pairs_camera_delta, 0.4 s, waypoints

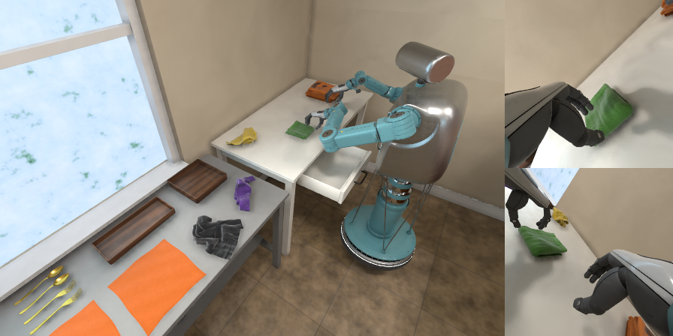R 530 -438 1738, -19 71 68, -96 -28 2, 44, tips 15 17 124, 21 76 125, 4 77 126. L 378 -267 1635, -17 64 75, 77 56 -29, 44, tips 14 -17 124, 21 -76 125, 4 -76 125. Base. Camera 1759, -4 -76 -65

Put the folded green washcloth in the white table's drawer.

R: position x=+0 y=+0 z=+0 grip=+1 thumb thumb_x=+0 thumb_y=+0 thumb_z=+0 middle middle_x=+0 middle_y=+0 middle_z=+0 | L: position x=-3 y=+37 z=+46 rotation rx=+1.2 ry=-0.8 rz=+0.8 grip=+1 thumb thumb_x=+0 thumb_y=+0 thumb_z=+0 index index_x=+0 index_y=+0 index_z=+0 middle middle_x=+0 middle_y=+0 middle_z=+0 | base forward=+0 left=+0 turn_left=+0.0
